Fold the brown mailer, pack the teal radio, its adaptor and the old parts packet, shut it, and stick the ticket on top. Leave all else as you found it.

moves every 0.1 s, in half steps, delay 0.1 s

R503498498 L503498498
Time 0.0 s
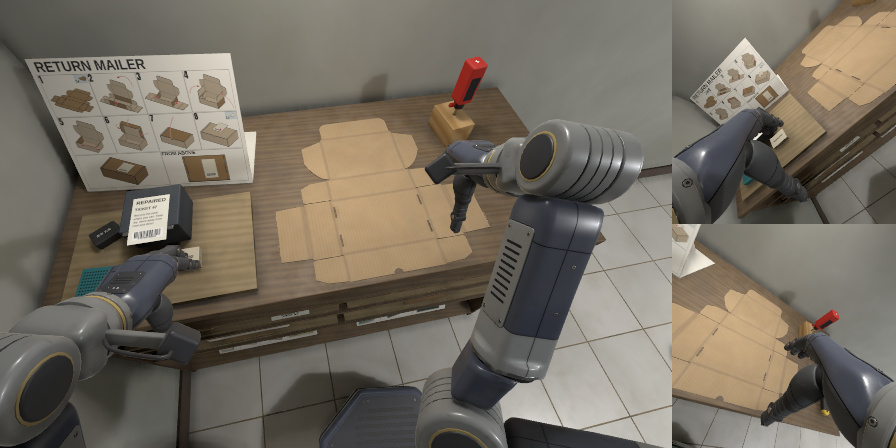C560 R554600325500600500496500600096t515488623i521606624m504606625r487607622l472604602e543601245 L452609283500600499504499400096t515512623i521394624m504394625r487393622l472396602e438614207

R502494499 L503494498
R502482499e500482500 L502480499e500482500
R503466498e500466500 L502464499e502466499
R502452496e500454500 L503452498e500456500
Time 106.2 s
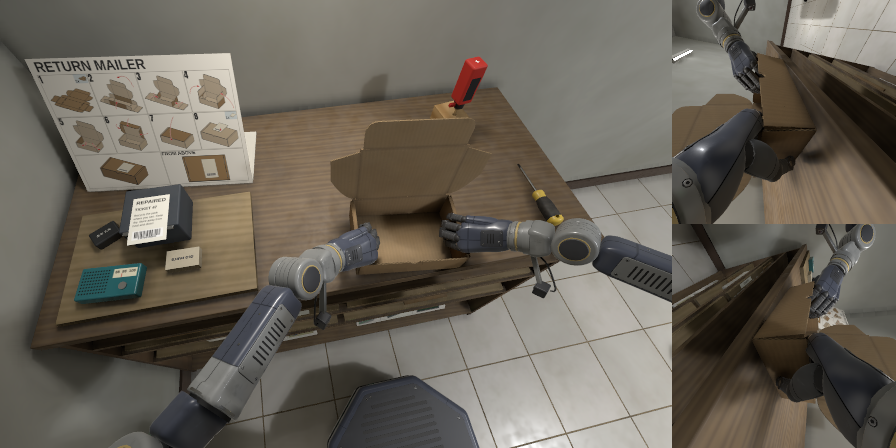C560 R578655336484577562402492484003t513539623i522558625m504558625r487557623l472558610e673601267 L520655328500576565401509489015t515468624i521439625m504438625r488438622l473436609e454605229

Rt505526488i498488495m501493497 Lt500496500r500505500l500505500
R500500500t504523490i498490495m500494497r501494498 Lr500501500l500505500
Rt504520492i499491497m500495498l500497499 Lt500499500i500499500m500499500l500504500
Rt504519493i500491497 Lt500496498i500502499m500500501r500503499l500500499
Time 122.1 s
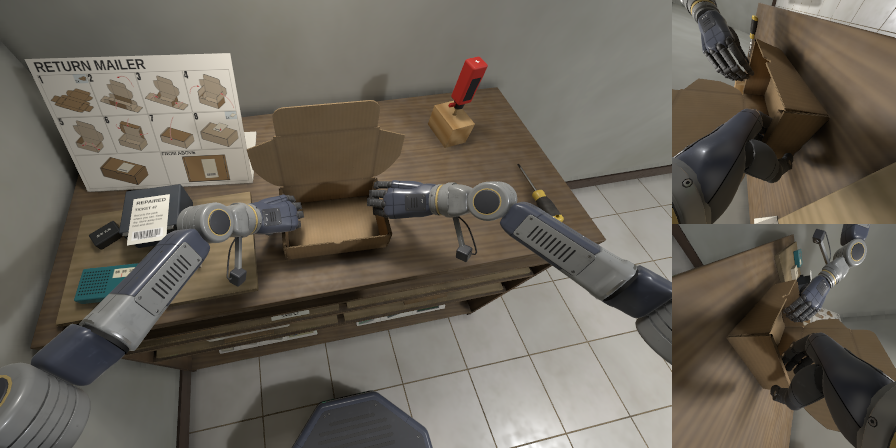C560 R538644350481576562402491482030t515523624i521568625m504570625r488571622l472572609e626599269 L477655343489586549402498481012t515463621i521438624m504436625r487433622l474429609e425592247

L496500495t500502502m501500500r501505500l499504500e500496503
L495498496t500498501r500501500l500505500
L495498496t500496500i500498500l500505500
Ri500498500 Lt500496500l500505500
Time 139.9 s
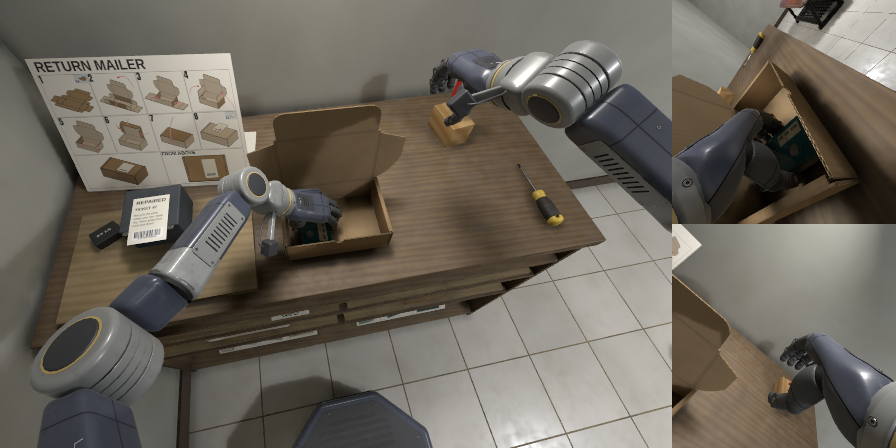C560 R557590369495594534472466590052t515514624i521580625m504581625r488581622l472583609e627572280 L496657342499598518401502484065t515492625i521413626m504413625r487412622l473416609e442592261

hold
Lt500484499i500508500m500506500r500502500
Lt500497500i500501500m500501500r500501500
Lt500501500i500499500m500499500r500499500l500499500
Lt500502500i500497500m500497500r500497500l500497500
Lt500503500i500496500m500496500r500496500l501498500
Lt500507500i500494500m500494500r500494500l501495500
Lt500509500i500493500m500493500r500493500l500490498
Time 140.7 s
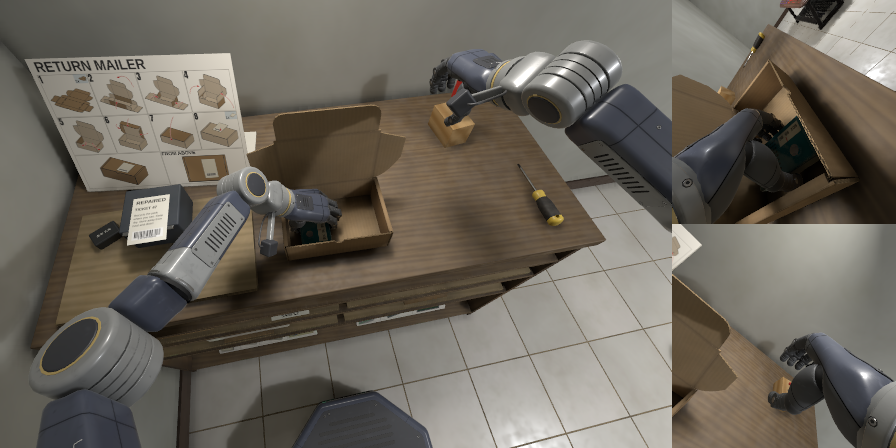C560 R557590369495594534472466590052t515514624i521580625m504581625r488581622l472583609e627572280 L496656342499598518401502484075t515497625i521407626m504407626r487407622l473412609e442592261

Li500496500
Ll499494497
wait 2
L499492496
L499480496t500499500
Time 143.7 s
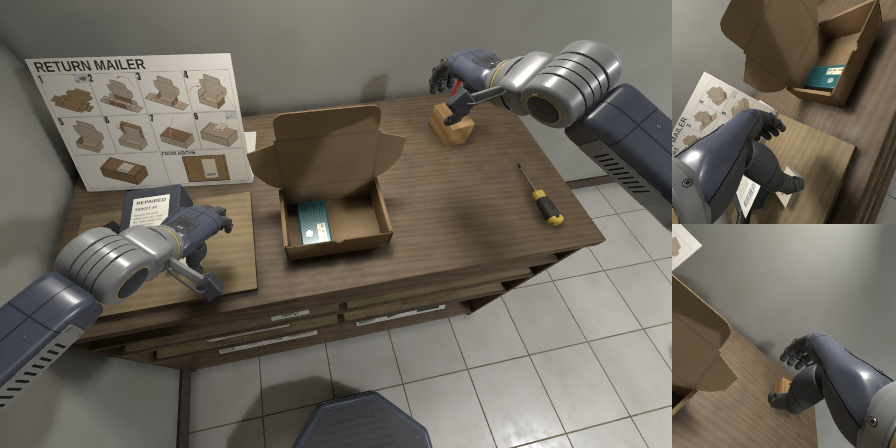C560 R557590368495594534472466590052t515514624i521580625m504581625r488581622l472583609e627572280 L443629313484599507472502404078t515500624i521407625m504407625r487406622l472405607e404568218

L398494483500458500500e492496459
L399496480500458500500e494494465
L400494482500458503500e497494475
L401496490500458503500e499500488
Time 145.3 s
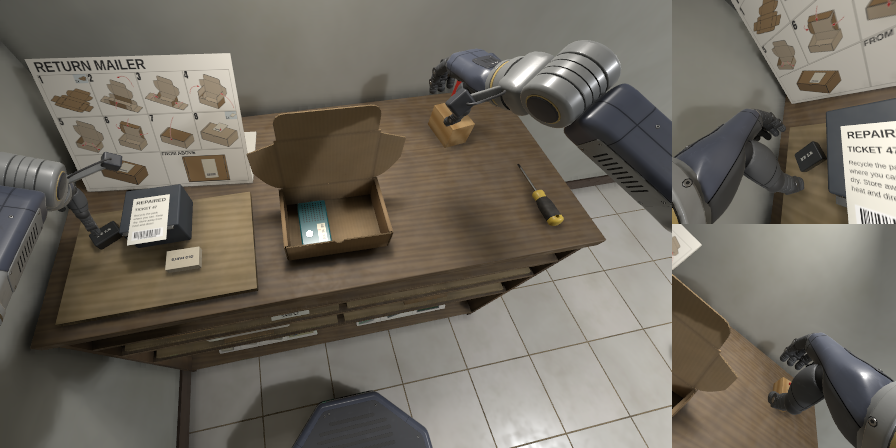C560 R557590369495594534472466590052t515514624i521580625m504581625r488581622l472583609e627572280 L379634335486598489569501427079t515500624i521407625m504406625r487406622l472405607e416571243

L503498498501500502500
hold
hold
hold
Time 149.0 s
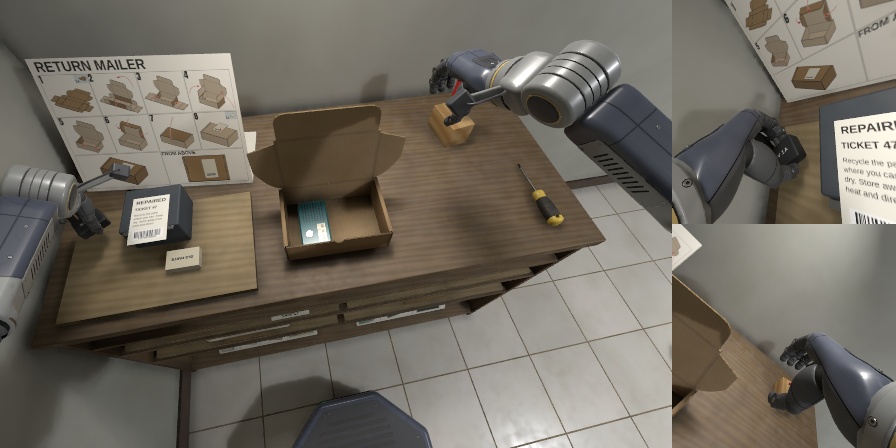C560 R557590369495594534472466590052t515514624i521580625m504581625r488581622l472583609e627572280 L379634335485598490566502425035t516480624i521430625m504431625r487432622l473434609e414570241

L550462498500534500500e483482473
L568486498500544497500t499474493m500507498e483498470
L575496497502548499500
L578500498500548500500
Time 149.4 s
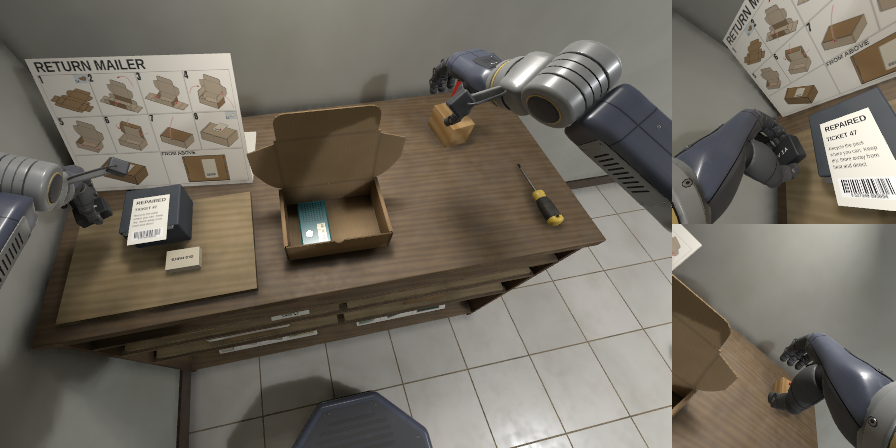C560 R557590369495594534472466590052t515514624i521580625m504581625r488581622l472583609e627572280 L389627335483598493547502412035t516480624i521430625m504431625r487432622l473434609e411568236

L580500498500548500500
L585500497499546498500e497508492
L593500499499542498500e500502500
L600500498500540500500e502506503
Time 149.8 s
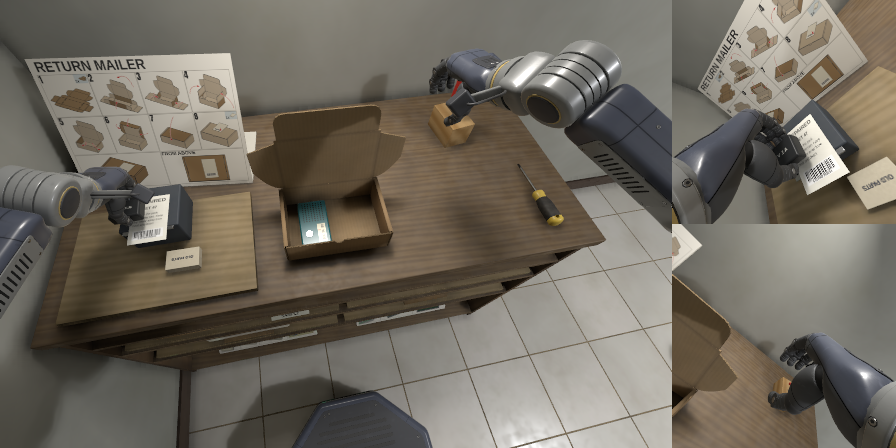C560 R557590369495594534472466590052t515514624i521580625m504581625r488581622l472583609e627572280 L409628335482598500509502400035t516480624i521430625m504431625r487431622l473434609e409570231

L608500498502538499500e505510511
L609500497500536497500e509508519
L610500498499536498500e512508523
L610500498500536500500e514510527
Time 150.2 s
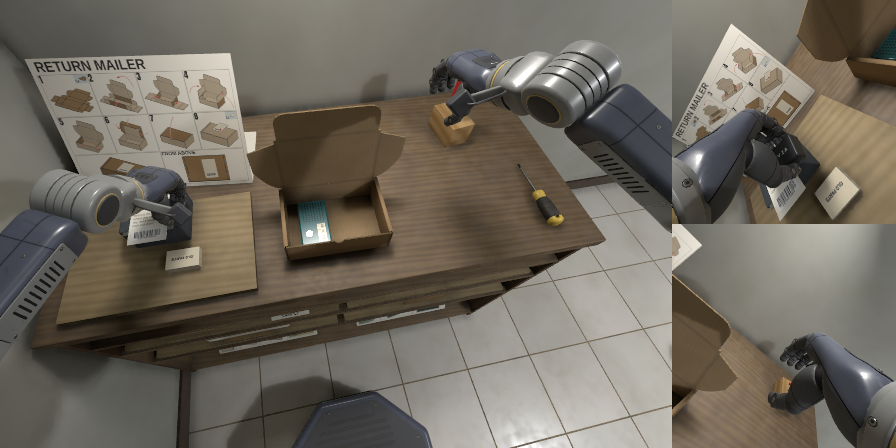C560 R557590369495594534472466590052t515514624i521580625m504581625r488581622l472583609e627572280 L432628335483598505480502402035t516480624i521430625m504431625r487431622l473434609e410572234

L610500498500536500500e517510530
L610502498500536500500e519508533
L610500498500536500500e524506539
L610500498499536498500e527508540
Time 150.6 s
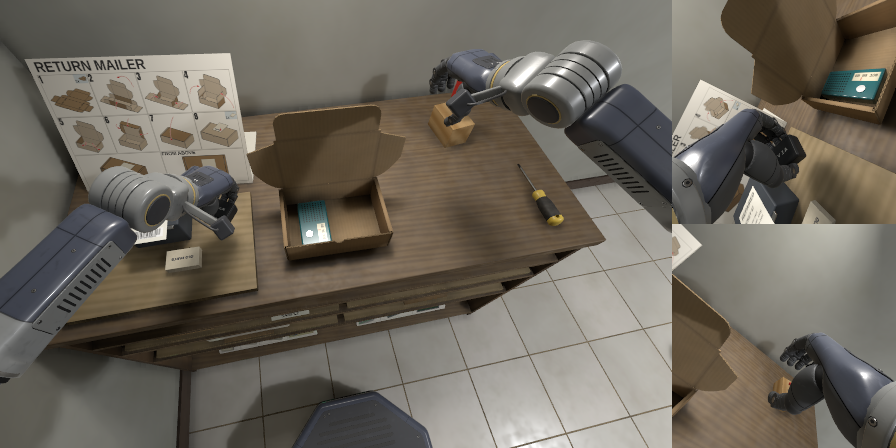C560 R557590369495594534472466590052t515514624i521580625m504581625r488581622l472583609e627572280 L453629336484598509457502410035t516480624i521430625m504431625r487431622l473434609e413573239

L608500498502536499500e531510542
L608500498502536499500e536508546
L608500498500536500500t498474493e541508549
L603502499500538500500e545512549
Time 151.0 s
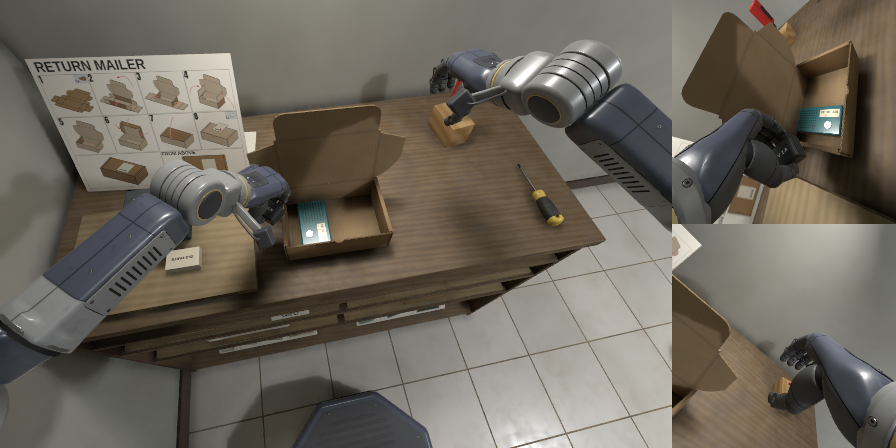C560 R557590369495594534472466590052t515514624i521580625m504581625r488581622l472583609e627572280 L478629336488598513434502425035t516480624i521430625m504431625r487431622l473434609e420574248

L599502500500542500500e549514546
L593500499500544500500e552516544
L590500498502546499500e555518541
L586502499502548499500
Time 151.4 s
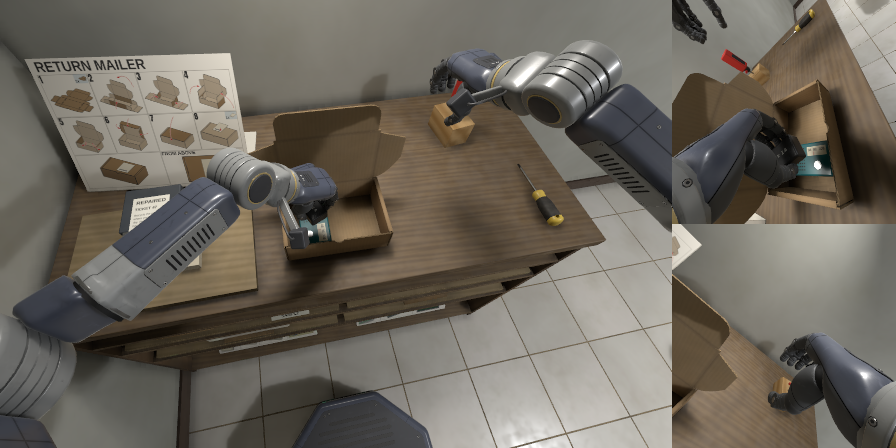C560 R557590369495594534472466590052t515514624i521580625m504581625r488581622l472583609e627572280 L500630337492598516414501449035t514480624i520430625m504431625r487431622l473434609e430576258

L576512499500542500500
L562526497500534500500
L540546498502524499500t502474493r500505498
L522562499502514499500e532534506
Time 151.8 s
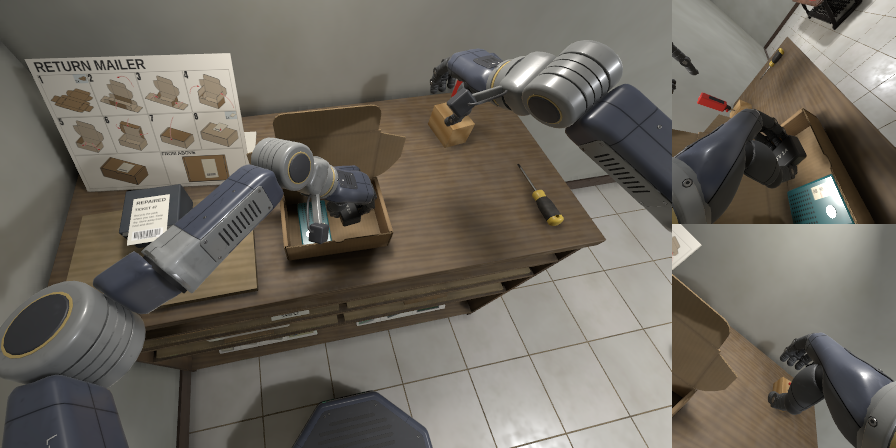C560 R557590369495594534472466590052t515514624i521580625m504581625r488581622l472583609e627572280 L517633337497598517402501478035t513480624i520430625m504430625r488431622l473434609e443581265

L509576499e524536499
L500582497e521540495
L498566497
L498542497
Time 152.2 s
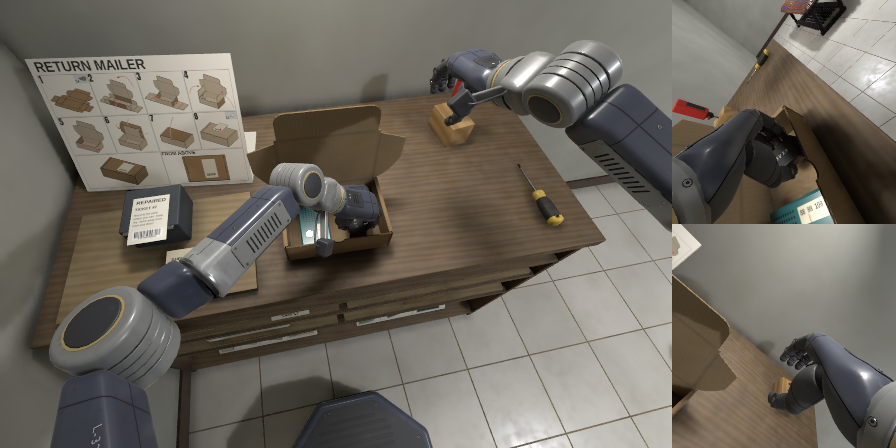C560 R557590369495594534472466590052t515514624i521580625m504581625r488581622l472583609e627572280 L520649337499598518401502484035t514480624i520430625m504431625r487432622l473434609e448589266

L500522497
L500512497
Lt503473493r501503499
hold
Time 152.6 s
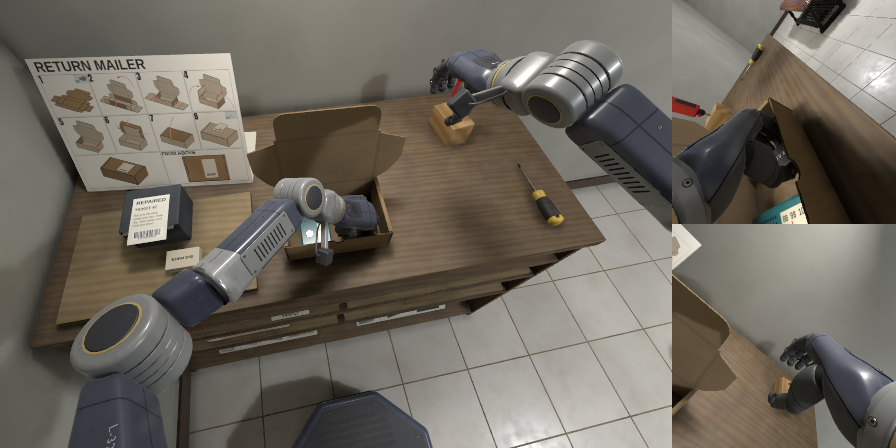C560 R557590369495594534472466590052t515514624i521580625m504581625r488581622l472583609e627572280 L520656337499598518401502484035t514480624i520430625m504431625r487432621l473434609e450593265

hold
Lt502480495i500511497m500505498r500502500
L498502497t500493499i500504499m500502499r500501500
Lt500501500i500499500m500499500r500499500l500499500
Lt500502500i500498500m500498500r500498500l500497500
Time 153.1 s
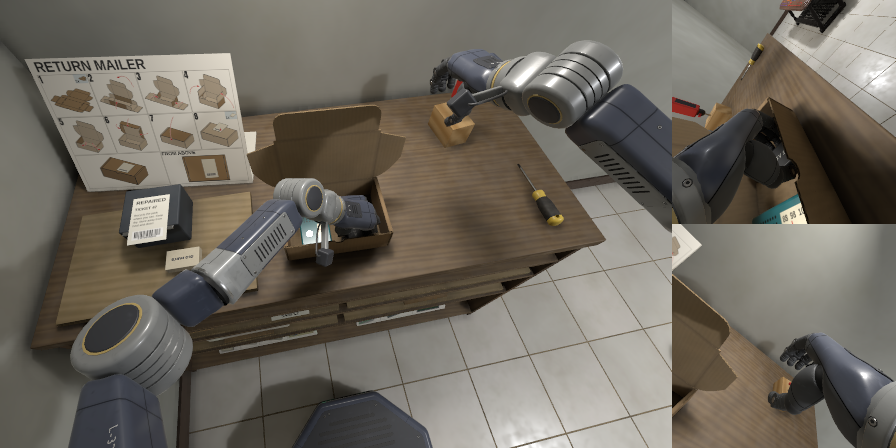C560 R557590369495594534472466590052t515514624i521580625m504581625r488581622l472583609e627572280 L520656337499598518401502484037t515481624i520429625m504430625r488431622l473433609e450593265

Lt500503500i500497500m500497500r500497500l500496500
Lt500504500i500496500m500496500r500496500l500495500
Lt500508500i500490500m500489500r500488500l500485500
Lt500506500i500492500m500491500l500486500
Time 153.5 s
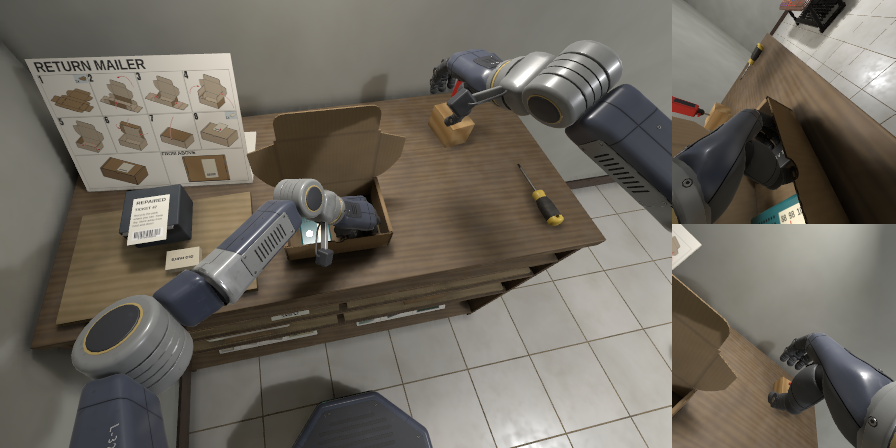C560 R557590369495594534472466590052t515514624i521580625m504581625r488581622l472583609e627572280 L520656337499598518401502484048t514486624i520423625m504423625r488424622l473425610e450593265

hold
Lt501500500
hold
L499492498
L499484498
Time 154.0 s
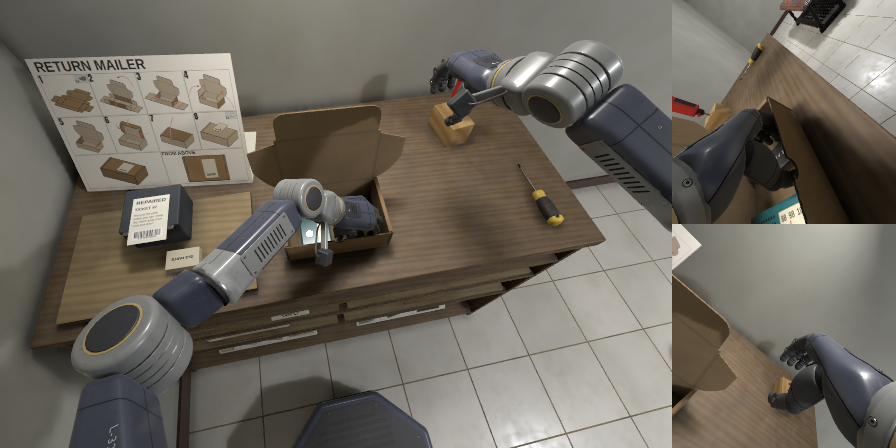C560 R557590369495594534472466590052t515514624i521580625m504581625r488581622l472583609e627572280 L520656337499598518401502484056t515489624i521418625m503418625r488417622l473416609e450593265

L498468497
L498450497
L486434495e479464505
L472424493
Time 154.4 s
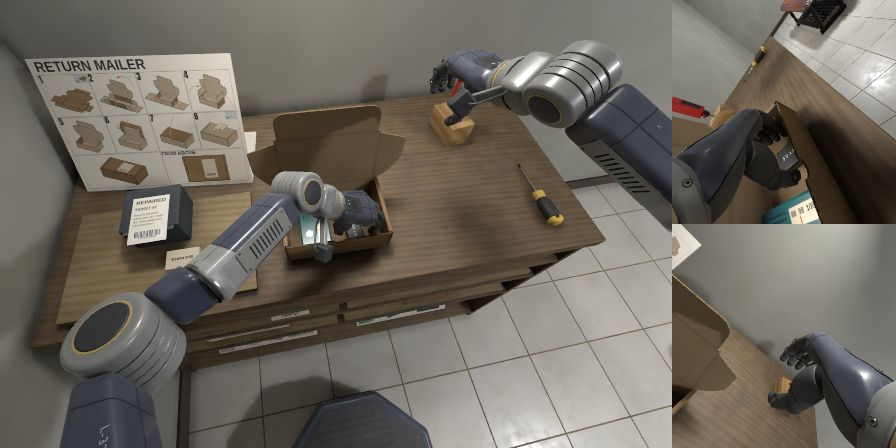C560 R557590369495594534472466590052t515514624i521580625m504581625r488581622l472583609e627572280 L520648337499598518401502484056t515489624i521418625m503418625r488417622l473416609e446588265

L470420492
L478424494
L489452495
L498484497
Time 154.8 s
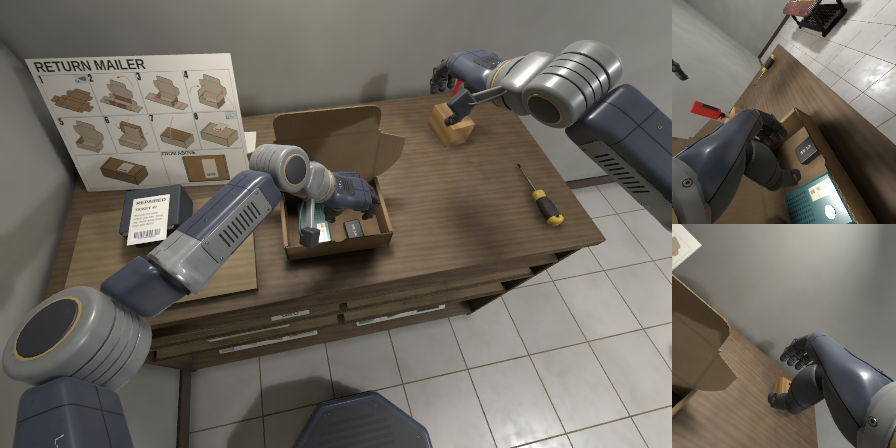C560 R557590369495594534472466590052t515514624i521580625m504581625r488581622l472583609e627572280 L514632336499598518401502484056t515489624i521418625m503418625r488417622l473416609e441581264

hold
hold
hold
hold
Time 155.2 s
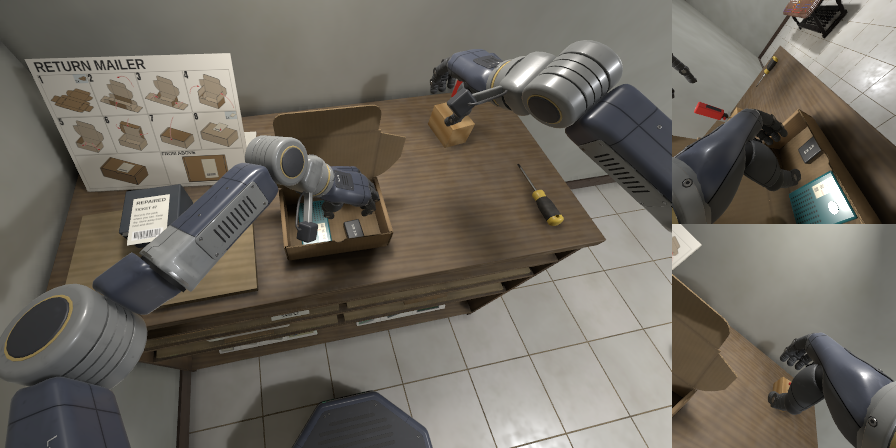C560 R557590369495594534472466590052t515514624i521580625m504581625r488581622l472583609e627572280 L514631336499598518401502484056t515489624i521418625m503418625r488417622l473416609e441581265

L498498497
L495498496
hold
hold
hold
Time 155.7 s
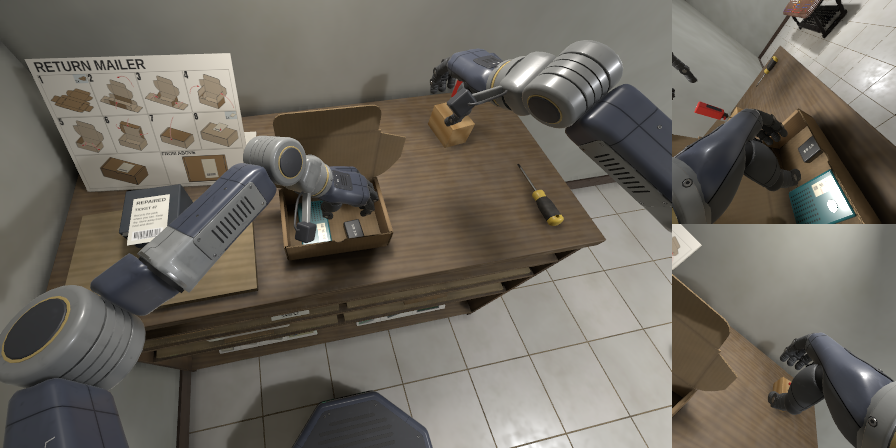C560 R557590369495594534472466590052t515514624i521580625m504581625r488581622l472583609e627572280 L514631336499598518401502484056t515489624i521418625m503418625r488417622l473416609e441581264

L453498487t500508500i500492500m501492500r500492500l500492499e474500484
L407494479t500516500i500483500m501483500r500483500l499485496e444504461
L387492474t500522499i501479499m500479500r500479500l500484493e436506450
L387494471m500485499l500490495e443508450
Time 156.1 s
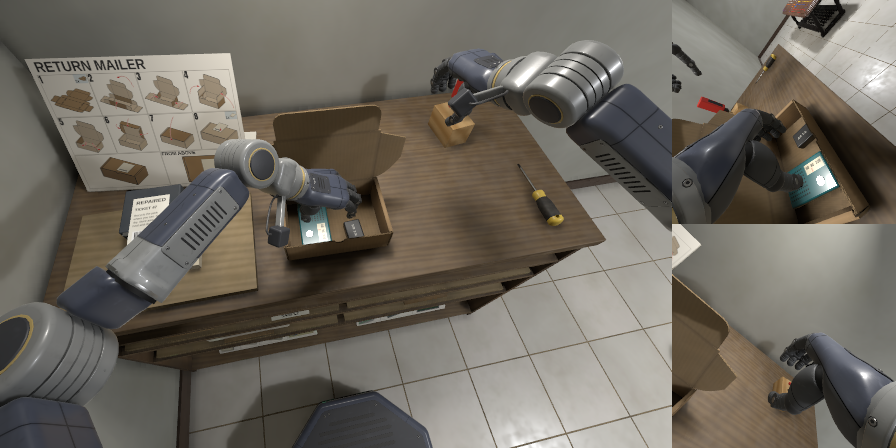C560 R557590369495594534472466590052t515514624i521580625m504581625r488581622l472583609e627572280 L501631333499598518401502484081t515500625i521404626m504405626r488404622l472404606e434582260

L390494472i500494499m500492500r500493500l500494497e449504451
L392494475e457500455
L392494475498498501500m500499500r500499500e463500456
L392494475e467502455
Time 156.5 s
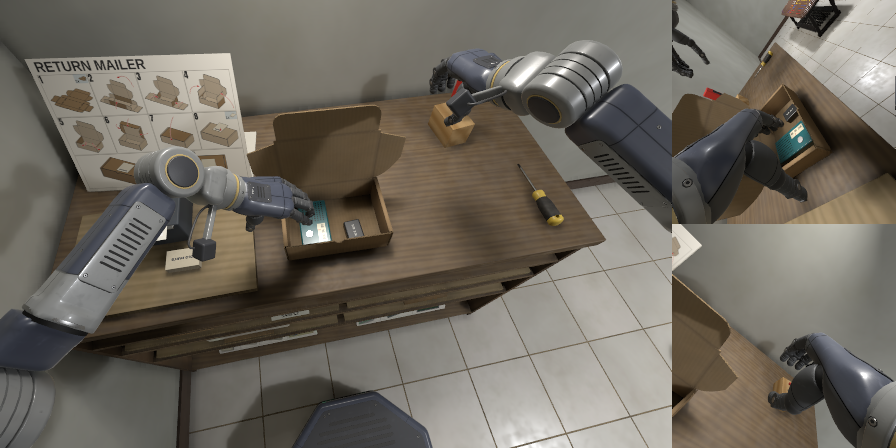C560 R557590369495594534472466590052t515514624i521580625m504581625r488581622l472583609e627572280 L477629328499598518401502484096t515512623i521395625m504393626r488393622l472396603e422583248

L391494473e471500457
L389494474e476496463
L391494476e480494470
L392494475e484494475
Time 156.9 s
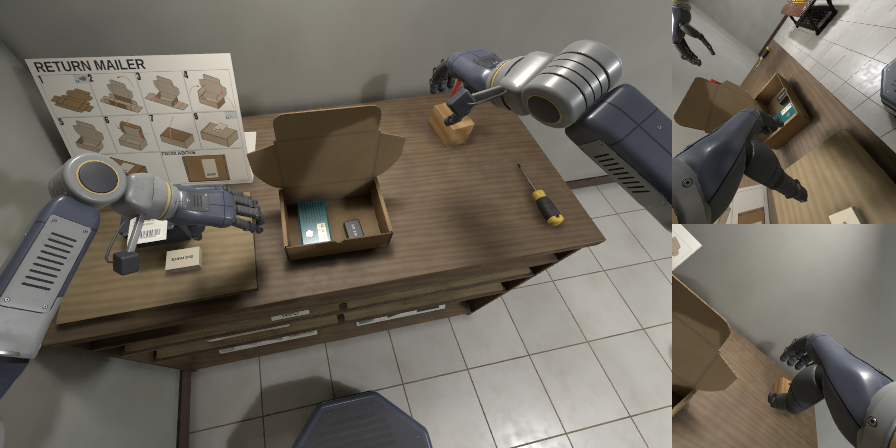C560 R557590369495594534472466590052t515514624i521580625m504581625r488581622l472583609e627572280 L450628322499598518401502483096t515512623i521396625m504394625r488393622l472396602e414582236

L392494475e486490478
L397498474e490490483
L419522480e498502494
L446542487e506514501
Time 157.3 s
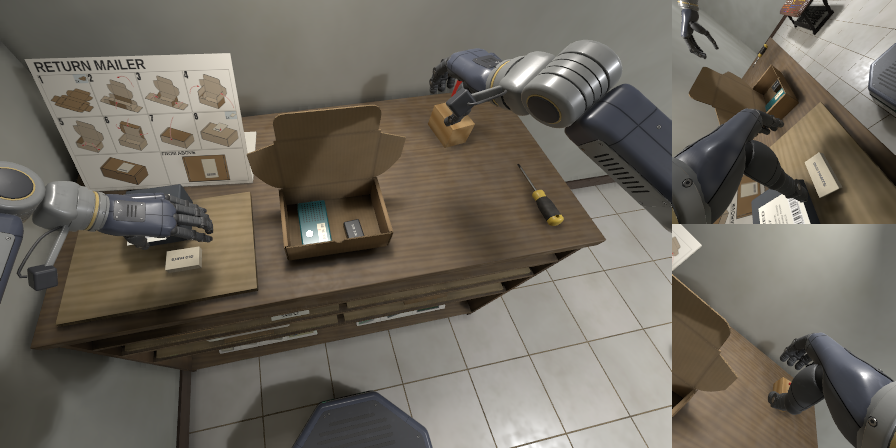C560 R557590368495594534472466590052t515514624i521580625m504581625r488581622l472583609e627572280 L428629317499598518401502483096t515512623i521396625m504393625r488393622l472396602e411582231

L474534492e506512501
hold
hold
L502498499500498500500
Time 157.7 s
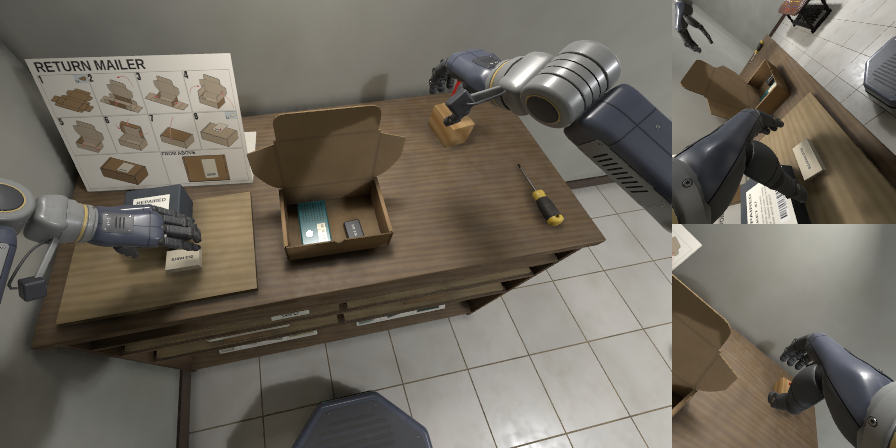C560 R557590369495594534472466590052t515514624i521580625m504581625r488581622l472583609e627572280 L425634316499598518401502483096t515512623i521396625m504393625r488393622l472396602e412583231

hold
L502504499
L503536498
L503568498501502502500
